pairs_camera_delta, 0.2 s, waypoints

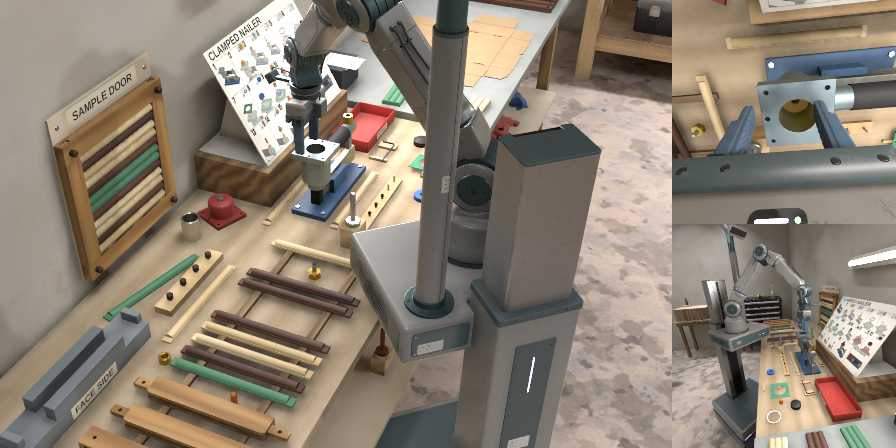R -66 -188 1926, 0 80 59, 41 -54 73, 61. Base. Camera 1179, -1 -81 -59

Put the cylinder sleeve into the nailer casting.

position x=-47 y=+6 z=-22 rotation rx=+0.0 ry=-0.1 rz=-0.1 | base forward=+0 left=+0 turn_left=+0.0
